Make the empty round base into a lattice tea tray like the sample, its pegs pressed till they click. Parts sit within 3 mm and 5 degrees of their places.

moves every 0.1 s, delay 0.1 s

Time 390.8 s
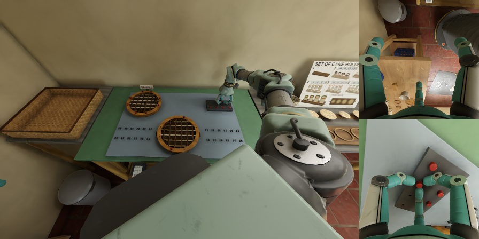C553 R574654405500600500498500400018t500483632i515509632m485509633e585570339 L369582252500600500586500551142t500582647i571459647m429459647e361540183 E470553

hold
hold
R500498498t500505500i496498500m504497500
hold
Rt500505500i496497500m504497500
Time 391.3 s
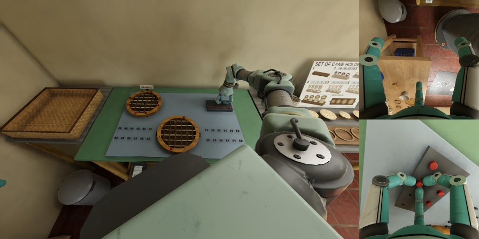C553 R574654405500600500498500400014t500485633i513508632m487508633e586570339 L369582252500600500586500551142t500582647i571459647m429459647e361540183 E470553

Rt500504500i496497500m505497500
R500494498t500502498i497498497m504498497
R499489498t500507494i489494491m511494491
R494478496t500513489i483490484m518490483
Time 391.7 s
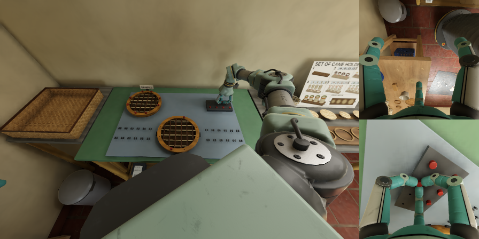C553 R574653404500600500498500400009t500488633i511506632m489506633e586570339 L369582252500600500586500551142t500582647i571459647m429459647e361540183 E470553

R486470492t500514489i481489483m519489482
R468470485m518490484
R452477477
R437487471
